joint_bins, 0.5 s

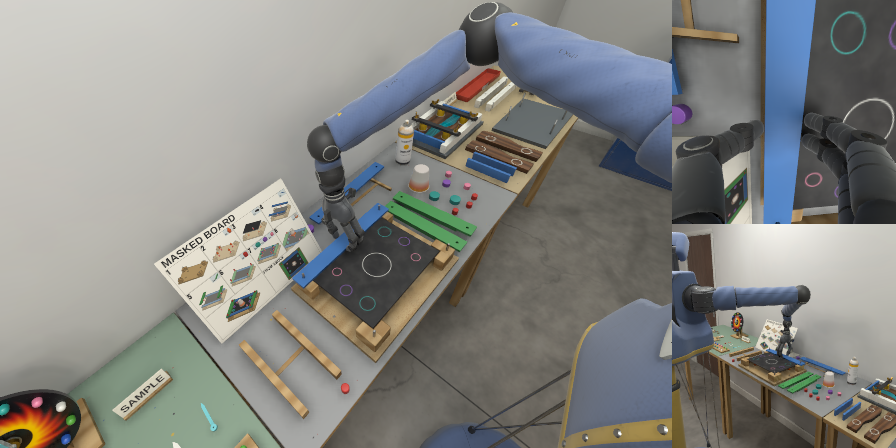R joints 94 38 -119 94 -67 7 -26, 761 -280 966, -12 1 -99, -98 17 12, 51, tips 0 -38 177, 15 36 178, -15 36 178. Torso joints 892. Base. Camera 375 257 1773, 41 -53 -74, -83 -55 -7

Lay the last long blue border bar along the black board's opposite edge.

130 129 129 129 126 129 128 97 128 127 128 128 129 128 128 129 128 128 128 128 128
